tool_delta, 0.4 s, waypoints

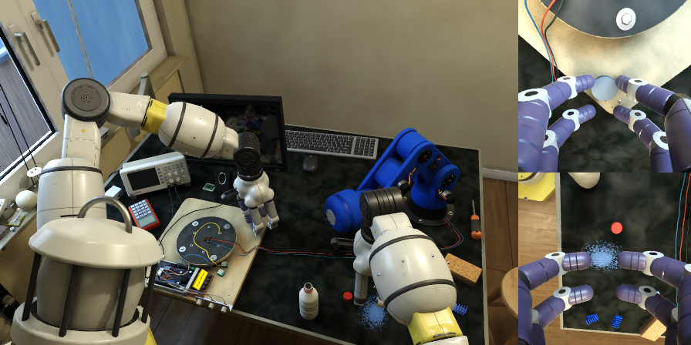R 217 1069 659, 0 100 0, 21 0 98, 37, tips 29 -31 211, 29 31 211, -29 32 211, -29 -32 210. L -110 1136 993, 2 100 1, -43 0 90, 32, tips 29 29 235, 29 -29 235, -29 -29 235, -29 29 235. Camera 1202, -7 67 74, 100 10 0

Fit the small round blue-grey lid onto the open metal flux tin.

R500500500500500500499t500501500i500500500m500500500r500500500 L455523501500499500499t500500500i500500500m500500500r500500500
